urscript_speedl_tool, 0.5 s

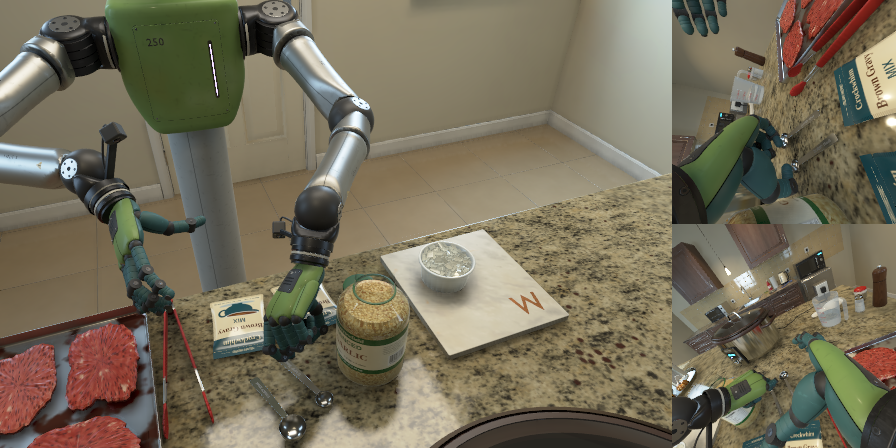R -204 477 543, 89 45 -4, -5 -1 -100, 96, tips 16 -36 106, 21 130 107, 4 130 108, -13 131 104, -31 125 83. L -48 626 495, 31 88 -35, 70 4 71, 16, tips 17 -26 106, 17 -69 107, 6 -44 74, -10 -40 66, -22 -39 60. Camera 693, 0 61 80, 100 0 0

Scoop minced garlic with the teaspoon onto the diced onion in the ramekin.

speedl(in_tool([0.000, 0.000, 0.000, 0.00, 0.00, 0.00]), a=5) # right
rq_move(0) # right
set_thumb([0.000, 0.000, 0.000]) # right
set_index([0.000, 0.000, 0.000]) # right
set_middle([0.000, 0.000, 0.000]) # right
set_ring([0.000, 0.000, 0.000]) # right
set_little([0.000, 0.000, 0.000]) # right
speedl(in_tool([0.020, -0.003, 0.031, 0.03, -0.04, 0.15]), a=5) # left
rq_move(213) # left
set_thumb([0.000, 0.000, 0.000]) # left
set_index([0.000, 0.000, 0.000]) # left
set_middle([0.000, 0.000, 0.000]) # left
set_ring([0.000, 0.000, 0.000]) # left
set_little([0.000, 0.000, 0.000]) # left
